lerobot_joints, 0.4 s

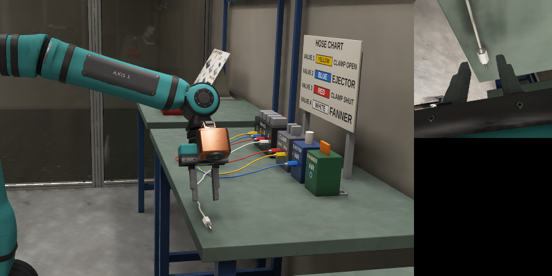R joints -16 -11 117 -26 74 94, 545 39 58, 14 -39 -91, 94 33 0, 38. Camera 680 -1098 463, -12 97 -23, 99 12 3
{"j1.pos": -15.6, "j2.pos": -11.1, "j3.pos": 117.3, "j4.pos": -25.8, "j5.pos": 73.6, "j6.pos": 93.9, "grip.pos": 34}

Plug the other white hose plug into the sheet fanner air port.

{"j1.pos": -15.3, "j2.pos": -11.1, "j3.pos": 117.4, "j4.pos": -26.1, "j5.pos": 73.7, "j6.pos": 94.4, "grip.pos": 34}
